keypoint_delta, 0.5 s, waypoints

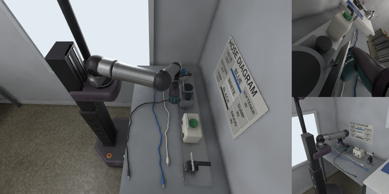R 186 911 658, 1 100 0, -3 0 -100, 52, tips 14 13 124, 21 80 125, 4 78 125, -13 79 122, -28 78 110. Base. Camera 975, -3 80 60, 100 4 0

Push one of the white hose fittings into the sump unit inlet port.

R479461559482500494518500507t501502500i500500500m500501500r500501500l501504499 B500500500
